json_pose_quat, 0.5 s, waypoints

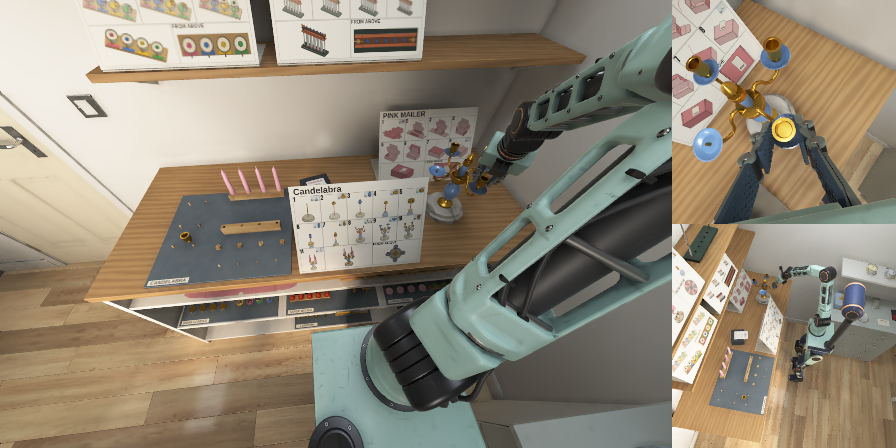R 460 -382 258, 39 -32 -87, -66 -75 -1, 29. Base. Head -7 53. Camera -6 126 716, 60 -7 -80, -12 -99 0
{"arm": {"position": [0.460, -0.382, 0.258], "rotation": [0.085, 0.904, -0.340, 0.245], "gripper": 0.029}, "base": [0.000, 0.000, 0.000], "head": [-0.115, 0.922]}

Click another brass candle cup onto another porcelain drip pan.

{"arm": {"position": [0.460, -0.382, 0.247], "gripper": 0.019}}
